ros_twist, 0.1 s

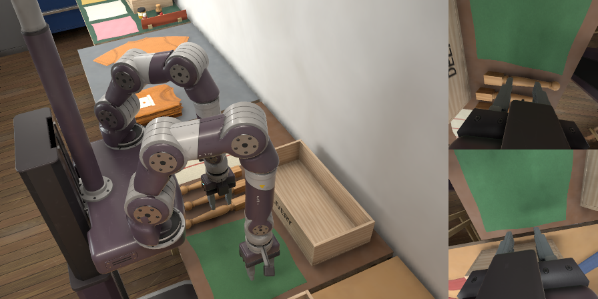R 287 -283 909, 0 0 -100, 100 0 0, 44. L 281 -6 907, 0 1 -100, -100 0 0, 44. Base. Camera 12 -864 1923, 25 71 -66, 92 -38 -6

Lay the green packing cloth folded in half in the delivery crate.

right_twist: {linear: {x: 0.000, y: 0.000, z: 0.000}, angular: {x: 0.00, y: 0.00, z: 0.00}}
right_gripper: {position: 0.044}
left_twist: {linear: {x: -0.005, y: -0.011, z: -0.010}, angular: {x: 0.00, y: 0.00, z: 0.00}}
left_gripper: {position: 0.044}
cmd_vel: {linear: {x: 0.000, y: 0.000}, angular: {z: 0.00}}
